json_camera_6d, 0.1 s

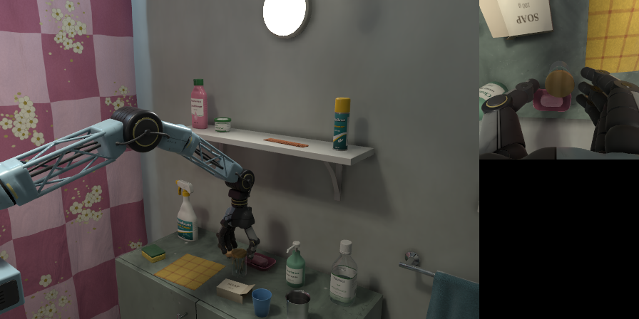R 0 338 1497, 0 97 25, -77 -16 62, 75, tips 0 -51 176, 30 48 178, 0 48 178, -30 48 178. Camera 805, -1 -97 -25
{"arm": {"position": [0.000, 0.338, 1.497], "rotation": [-0.638, 0.189, -0.746, -0.770, -0.157, 0.619], "gripper": 0.075, "thumb": [0.000, -0.051, 0.176], "index": [0.030, 0.048, 0.178], "middle": [0.000, 0.048, 0.178], "ring": [-0.030, 0.048, 0.178]}}

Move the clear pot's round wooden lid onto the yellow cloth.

{"arm": {"position": [0.000, 0.338, 1.497], "rotation": [-0.638, 0.190, -0.746, -0.770, -0.157, 0.619], "gripper": 0.058, "thumb": [0.000, -0.041, 0.176], "index": [0.030, 0.038, 0.178], "middle": [0.000, 0.038, 0.178], "ring": [-0.030, 0.038, 0.178]}}
